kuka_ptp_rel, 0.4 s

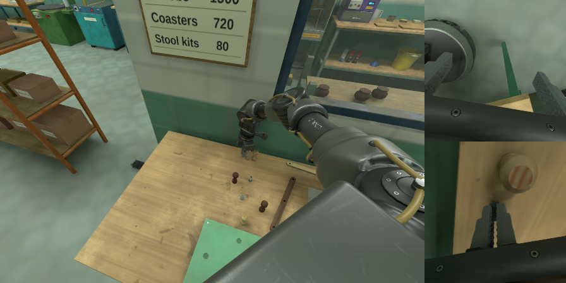R joints 72 39 -120 46 -49 16 42, 559 -509 25, 0 0 -100, -91 41 0, 6. L joints 94 74 -122 126 -66 -15 -125, 330 450 163, 0 0 -100, 99 13 0, 110. Torso joints 890. Base. Camera 118 -42 766, 59 -36 -72, -52 -85 0

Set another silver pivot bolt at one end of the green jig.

R: PTP_REL {A1 8.83, A2 5.88, A3 -1.65, A4 15.74, A5 -3.67, A6 -4.93, A7 1.97}
R: GRIP(0.1)
L: PTP_REL {A1 0.12, A2 0.13, A3 0.03, A4 0.13, A5 -0.12, A6 0.04, A7 0.01}
